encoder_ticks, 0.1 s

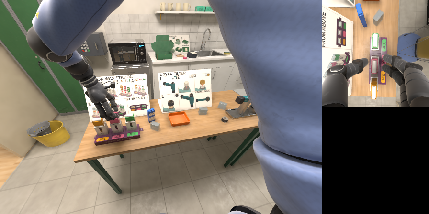R joints 139 -9 -119 104 -60 41 14, 593 170 180, 3 -26 -97, -100 -3 -3, 37, tips 0 -31 177, 15 29 178, -15 29 178. Torso joints 552. Base. Head -8 39. Camera 140 -11 559, 77 -11 -63, -14 -99 0
3628,1944,689,3236,1367,2519,2207,37,0,-31,177,15,29,178,-15,29,178,552,0,0,2048,1953,2490

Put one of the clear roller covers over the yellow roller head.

3628,2030,688,3298,1405,2493,2270,43,0,-34,177,15,32,178,-15,32,178,551,0,0,2048,1953,2490
